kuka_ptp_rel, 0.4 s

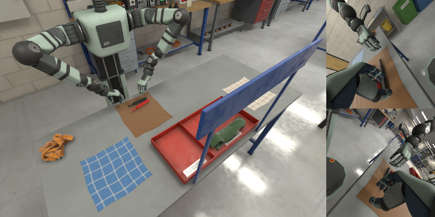R joints 108 39 20 132 -2 11 -113, 293 -118 55, 0 -1 -100, 10 100 -1, 30, tips 13 18 104, 18 61 106, 3 61 105, -10 61 102. L joints 105 27 22 134 -11 27 -97, 302 72 56, 1 0 -100, -32 95 -1, 30, tips 13 -18 105, 18 -60 105, 4 -60 105, -10 -61 102. Torso joints 838. Base. Camera 1086 -309 770, -57 40 -72, 58 82 -1

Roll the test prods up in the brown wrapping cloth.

R: PTP_REL {A1 -1.49, A2 -3.29, A3 1.79, A4 -1.22, A5 0.10, A6 -0.89, A7 -0.26}
R: GRIP(30.4)
L: PTP_REL {A1 1.85, A2 -0.51, A3 -2.54, A4 -2.77, A5 0.32, A6 -12.27, A7 -9.70}
L: GRIP(29.5)
